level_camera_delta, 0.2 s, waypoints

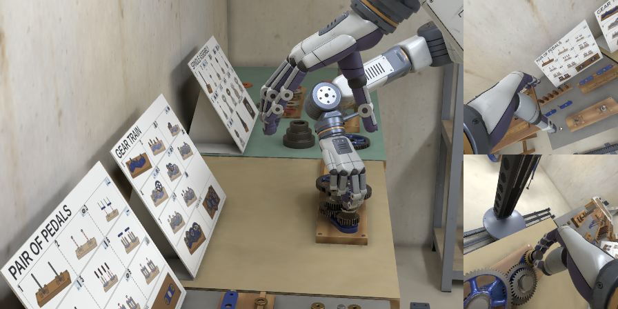R 239 641 1514, 1 100 0, 34 0 -94, 18, tips 14 30 124, 23 62 125, 6 63 125, -10 41 57, -22 41 52. L 101 269 880, 0 100 0, 99 0 -13, 96, tips 15 12 123, 21 -106 124, 4 -106 125, -13 -107 122, -28 -104 102. Base. Camera 727, -1 33 94, 100 2 0

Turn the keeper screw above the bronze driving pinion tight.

R500500500500598501486t501510498i499495498m500496498r500500500l500500500 L500500500 B500500500
